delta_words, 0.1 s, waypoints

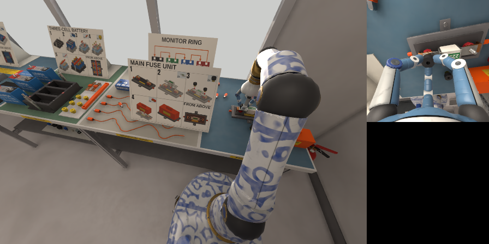R 318 480 481, 1 100 -2, 62 -2 -79, 20, tips 0 -19 145, 16 11 146, -14 9 146. Base. Camera 542, 0 79 61, 100 0 0

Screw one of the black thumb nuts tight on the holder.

R left 1 up 2 away 2 tipaway 1 cw 9 close 15t500516492i477483484m527487482 B500500500
